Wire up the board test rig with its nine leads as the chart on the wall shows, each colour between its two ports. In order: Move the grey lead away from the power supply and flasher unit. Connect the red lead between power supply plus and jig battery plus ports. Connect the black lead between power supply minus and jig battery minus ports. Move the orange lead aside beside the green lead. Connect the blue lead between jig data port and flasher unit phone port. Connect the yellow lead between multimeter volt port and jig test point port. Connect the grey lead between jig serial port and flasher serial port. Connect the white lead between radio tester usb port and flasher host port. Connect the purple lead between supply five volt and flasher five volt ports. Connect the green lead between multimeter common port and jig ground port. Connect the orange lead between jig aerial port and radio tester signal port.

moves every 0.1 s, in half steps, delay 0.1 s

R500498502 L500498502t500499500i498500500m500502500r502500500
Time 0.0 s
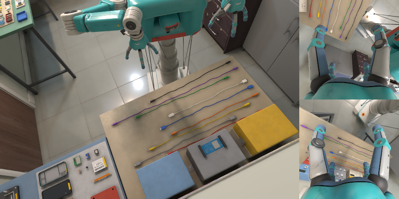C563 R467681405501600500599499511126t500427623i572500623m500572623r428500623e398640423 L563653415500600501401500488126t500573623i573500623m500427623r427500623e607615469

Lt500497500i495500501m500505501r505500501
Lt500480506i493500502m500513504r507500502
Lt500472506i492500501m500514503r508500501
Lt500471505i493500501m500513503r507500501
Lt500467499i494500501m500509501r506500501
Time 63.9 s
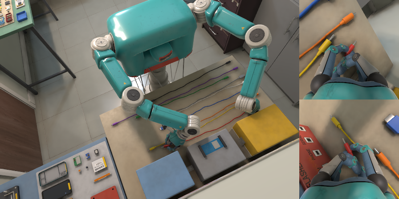C563 R492749309446582480577558527000t500524580i511500623m500495596r488500623e456686346 L609752359550582528571442540000t500476580i510500621m500505596r491500621e597670405

R499506504i489500493r512500493
Rr510501494
Rr510501495
Rr510501495
Rr509501495
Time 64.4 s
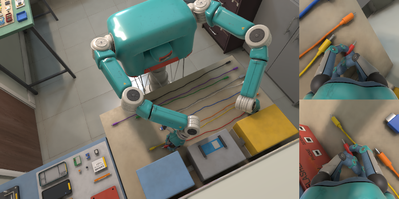C563 R492750309446582480577558527000t500524579i509500622m500495596r489500622e456686346 L609752359550582528571442540000t500476580i510500621m500505596r491500621e597670405

Ri490500495r509501496
Rr509502496
Rr508502496
Ri491500495r508502497
Rr507502497
Ri489500494r511500497
Ri485500491r515500491
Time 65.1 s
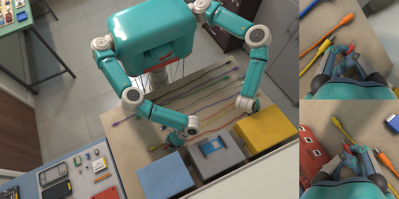C563 R492750309446582480577558527000t500524580i509500622m500495596r489500622e456686346 L609752359550582528571442540000t500476579i510500621m500505596r491500621e597670405

hold
hold
hold
hold
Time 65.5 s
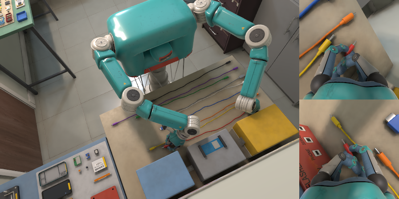C563 R492750309446582480577558527000t500524579i509500622m500495596r489500622e456686346 L609752359550582528571442540000t500476580i510500621m500505596r491500621e597670405

Rr514500492
hold
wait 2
R499496504e500504498 L500494502e498492498
R499488504e496486497 L500486500
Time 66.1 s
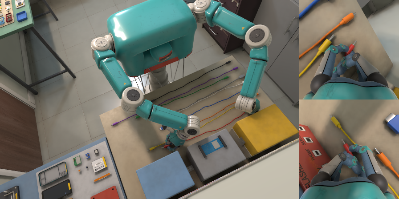C563 R492750309446582480577558527000t500524580i508500622m500495596r489500622e456686346 L609752359550582528571442540000t500476579i510500621m500505596r491500621e597670405

R502476502 L498476500
R504470503 L496472501
R502480502 L496480501
hold
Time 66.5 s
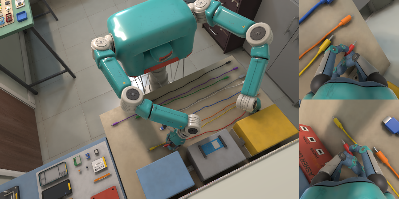C563 R492746310446582480577557528000t500524579i508500622m500495596r489500622e456683345 L609748359550582528572443540000t500476580i510500621m500505596r491500621e597667405

hold
hold
R505474505500494500500 L492472499500506500500
R513450508500486500500 L486448496500514500500
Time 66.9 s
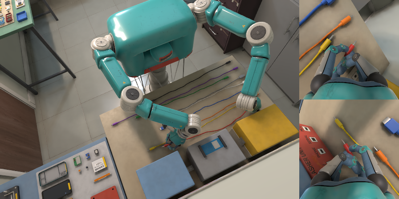C563 R492745310446582481577557528000t500524580i508500622m500495596r489500622e456683345 L609747359550582528572443540000t500476580i510500621m500505596r491500621e597667405

R516436515500476500500 L480434499498524500500
R512436526500470500500 L474434512500530500500
R500456555498468498500e470440487 L463454541500532500500e515446533
R483484582500470498500e466444487 L453482572500532498500e511470522
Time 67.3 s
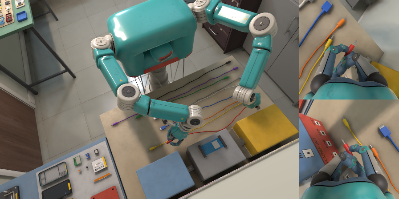C563 R496733313450582472571558540000t500524580i508500622m500495596r489500622e453674344 L604735359554582519577443527000t500476580i510500621m500505596r491500621e599657409

R475498595500472500500e473450494 L448496589500530498500e522468540
R475502599500472500500e480464497 L448502591500528502500
R473502601502472500500e486478498 L445504593500526502500
R475504595502472500500e498486502 L446504587502528500500
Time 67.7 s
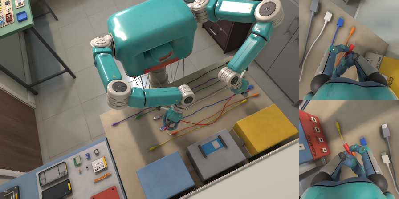C563 R491732332458582460560558555000t500524580i508500622m500495596r489500622e447663342 L593733376557582505581443509000t500476580i510500621m500505596r491500621e603649418

R493502576502470500500 L452502562502530500500
R511500550502468500500 L461502531500532500500
R530496519502466500500 L470498496500534500500
R541496498500464500500 L476496472502534500500
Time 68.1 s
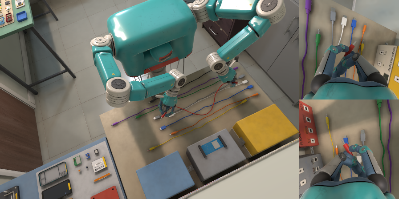C563 R489733347467582453548558566000t500524580i508500622m500495596r489500622e448661343 L584734389557582494582443492000t500476579i510500621m500505596r491500621e604647420

R546494491500464500500 L479494462502534500500
R548494491500464500500 L482494461500534500500
R548494489500464500500 L482494461500534500500
R546496489500464500500 L480494461500534500500
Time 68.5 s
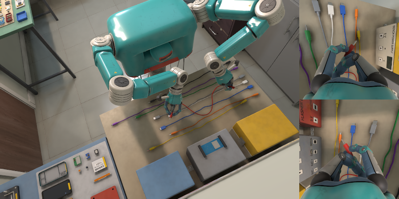C563 R500733346482582446525557578000t500524579i508500622m500495596r489500622e451660344 L578733381553582478576443468000t500476580i510500621m500505596r491500621e602647418

R546494489500466498500e500508498 L482494461500534500500
R546494489500466498500 L482494461500534502500
R546496491500464500500 L481496463500534502500
R544494490500464500500 L483496463500534500500
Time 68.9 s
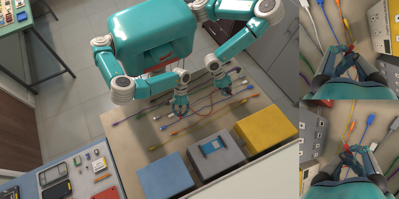C563 R510732343497582443504557582000t500524580i508500622m500495596r489500622e452661345 L574733371545582465565443449000t500476580i510500621m500505596r491500621e601646417

R544494488500464500500 L484494461500534500500
R546494487500464498500 L482494461500534500500
R546494489500464498500 L482494461500534500500
R545498483500466500500 L484500457500532502500
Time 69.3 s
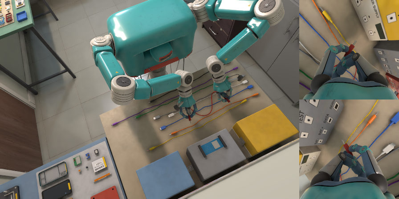C563 R521732341513583445481556580000t500524580i508500622m500495596r489500622e452661345 L570732362534583455550444434000t500476580i510500621m500505596r491500621e601646417

R544518464500476500500 L498520443500524502500
R541538445500484500500 L514540433500516500500e488530472
R531542444 L519546438
R522536451 L518540450
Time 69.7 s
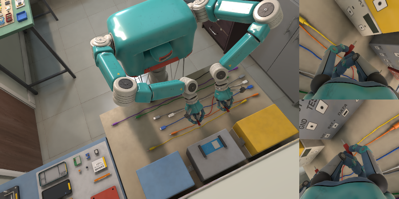C563 R532736333523583449465556575000t500524580i508500622m500495596r489500622e454666345 L569737350525583450537444426000t500476580i510500621m500505596r491500621e600650414

R515526466 L515528466
R509518479 L511518477
R503506490 L504508488
R500500498
